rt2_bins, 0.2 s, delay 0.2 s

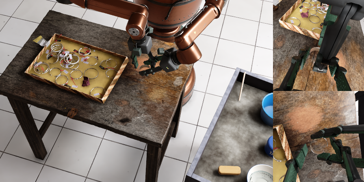R 449 -389 108, 5 14 -99, 73 67 13, 70. L 459 -385 100, -56 -49 -67, -68 73 3, 53. Camera 1446 -956 1459, -53 28 -80, 46 89 0

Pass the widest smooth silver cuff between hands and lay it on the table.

0 118 117 156 128 128 128 125 122 136 127 127 130 121 167
